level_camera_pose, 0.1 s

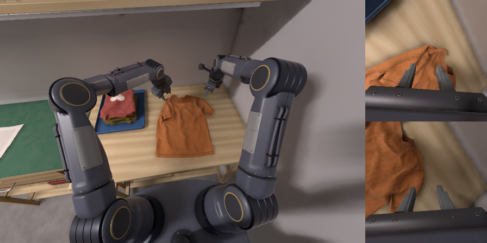R 146 554 618, -14 95 27, 43 -19 88, 43. L -94 550 578, 12 94 31, 56 -32 76, 43. Base. Head -7 54. Camera 1451, 0 81 58, 100 0 0
R536638405486595527543481588043 L477638395512594531556468576043 B500500500 E500500

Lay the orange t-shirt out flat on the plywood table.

R538639401486596525553486584043 L478638392512595529568470567043
